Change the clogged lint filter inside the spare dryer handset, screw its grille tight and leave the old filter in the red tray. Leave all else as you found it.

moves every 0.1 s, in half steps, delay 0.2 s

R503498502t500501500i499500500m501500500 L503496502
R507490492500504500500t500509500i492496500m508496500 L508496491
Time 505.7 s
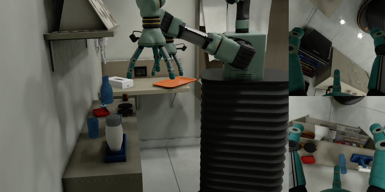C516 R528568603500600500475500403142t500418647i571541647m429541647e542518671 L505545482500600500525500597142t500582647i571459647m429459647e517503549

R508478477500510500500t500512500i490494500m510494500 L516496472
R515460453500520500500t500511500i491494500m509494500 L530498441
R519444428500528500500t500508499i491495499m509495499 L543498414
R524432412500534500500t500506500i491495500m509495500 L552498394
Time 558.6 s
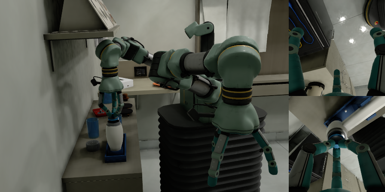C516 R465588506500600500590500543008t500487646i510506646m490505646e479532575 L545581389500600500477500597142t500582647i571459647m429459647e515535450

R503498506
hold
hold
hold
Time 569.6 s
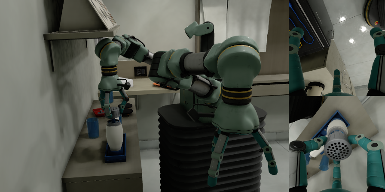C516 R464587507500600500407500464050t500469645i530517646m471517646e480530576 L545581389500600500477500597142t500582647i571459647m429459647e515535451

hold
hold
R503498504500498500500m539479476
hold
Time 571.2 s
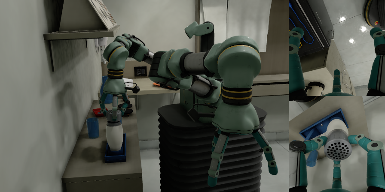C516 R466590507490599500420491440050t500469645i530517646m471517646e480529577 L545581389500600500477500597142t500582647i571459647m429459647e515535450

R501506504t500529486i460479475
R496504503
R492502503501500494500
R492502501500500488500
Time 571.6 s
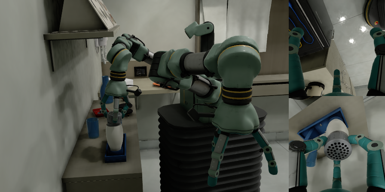C516 R466592507486599499421488440050t500469645i530517646m471517646e480529578 L545581389500600500477500597142t500582647i571459647m429459647e515535450

R492502503501500482500
R494504503501500480500
R499504504500500484500
R505506503501502490500
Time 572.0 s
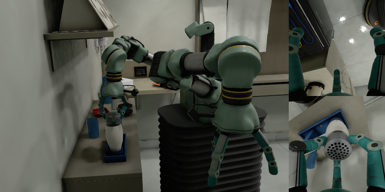C516 R465593507494600500420495440050t500469645i530517646m471517646e479531577 L545581389500600500477500597142t500582647i571459647m429459647e515535450

hold
hold
hold
hold
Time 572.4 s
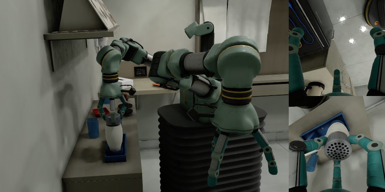C516 R465594507500600500419500441050t500469645i530517646m471518646e478533577 L545581389500600500477500597142t500582647i571459647m429459647e515535450

R505500503500510500500
R505500503500526500500
R505500503500552500500
R504500501500574500500
R504502501500602500500i459480475
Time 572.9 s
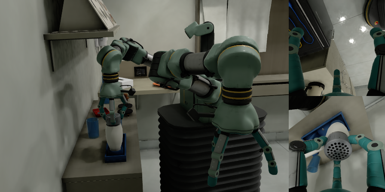C516 R465594507499600500414499448050t500469645i530517646m471518646e477533577 L545581389500600500477500597142t500582647i571459647m429459647e515535450

R504502501500622498500
R504502501500634498500
R504502501500636498500
R504502501500638500500
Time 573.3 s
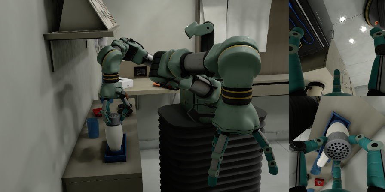C516 R465594506500600500400500507050t500469645i530518646m471518646e478533577 L545581389500600500477500597142t500582647i571459647m429459647e515535450

R504500501500638500500
R504502501500640500500
R502502502500638498500
R502502502500638498500e497514492
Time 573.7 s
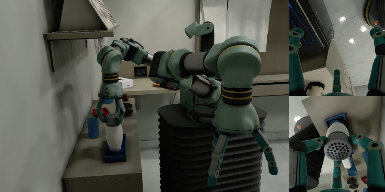C516 R465594506499600500437500578050t500469645i530518646m471518646e478533576 L545581389500600500477500597142t500582647i571459647m429459647e515535450

R502502502500638500500
R502502502500640500500
R502502502500640500500
R501502504500638500500
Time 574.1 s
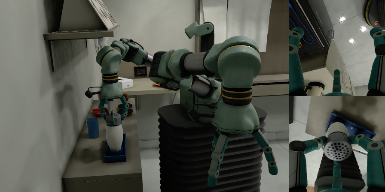C516 R465594506500600500515500599050t500469645i530518646m471518646e478534576 L545581389500600500477500597142t500582647i571459647m429459647e515536451

R501502504500638500500
R503502504500638500500
R503502504500638500500
R503502504500638500500
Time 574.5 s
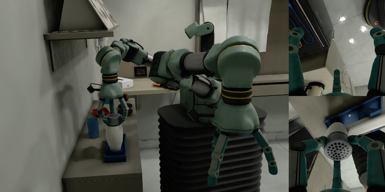C516 R465594506500600500583500555050t500469645i530518646m471517646e478534575 L545581389500600500477500597142t500582647i571459647m429459647e515536451

R503502504500638500500
R503502504500638500500
R503502504500638500500
R503502506500638500500e494512499
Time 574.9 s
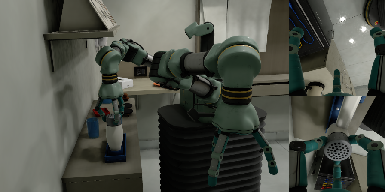C516 R464594506500600500597500476050t500469645i530518646m471517646e478534576 L545581389500600500477500597142t500582647i571459647m429459647e515536450

R505502505500640500500
R505502503500640500500
R505502503500638500500
R505502503500638500500
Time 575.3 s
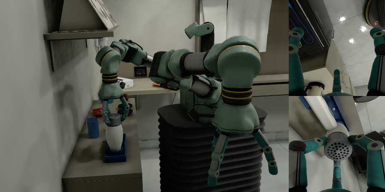C516 R465594507500600500548500412050t500469645i530518646m471517646e477535576 L545581389500600500477500597142t500582647i571459647m429459647e515536450

R507502503500632500500
R505502503500602500500
R507502503502564500500e489526494
R507502503502538500500e469570493
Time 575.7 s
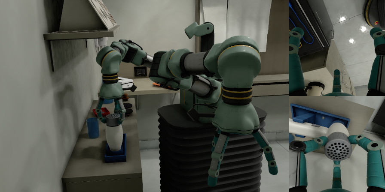C516 R465594507500600500469500405050t500469645i529518646m471517646e477535577 L545581389500600500477500597142t500582647i571459647m429459647e515536450

R504502501500530500500e458604488
R500502502500530500500e463614483
R501500504500530500500e477594481
R505500503500530500500e489566479
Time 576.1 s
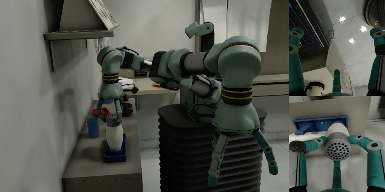C516 R465594507499600500446500416050t500469645i529518646m471517646e472544576 L545581389500600500477500597142t500582647i571459647m429459647e515536450

R504500501500528500500e495550482
R504500501500528500500
R502500502500528500500t500528487i459480474m540480476
R504500501500540500500
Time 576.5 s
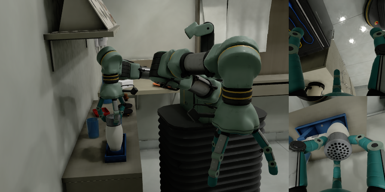C516 R465594507500600500433500426050t500469645i529518646m471517646e469557574 L545581389500600500477500597142t500582647i571459647m429459647e515536450

R502500502502548500500
R502500502502540498500
hold
R502500502500508500500
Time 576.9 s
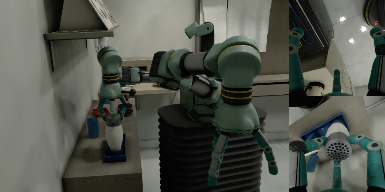C516 R465594507500600500417500444050t500469645i530518646m471518646e469564571 L545581389500600500477500597142t500582647i571459647m429459647e515536450

hold
hold
hold
R503500504500498500500t500523491i466483482m533483483
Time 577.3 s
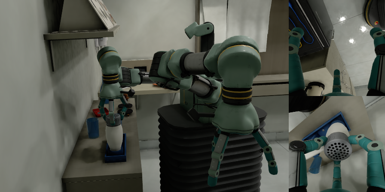C516 R465594507500600500414500449050t500469645i529518646m471518646e469565570 L545581389500600500477500597142t500582647i571459647m429459647e515536451

Rt500509498i486493496m514493496
R501500504500494500500t500499500i500500501m500500501
R500500502500488500500t500498500i501501500m499501500
R500500502500474500500t500497500i502501500m498501500
R502500502500458500500t500497500i503502500m498502500e501482504
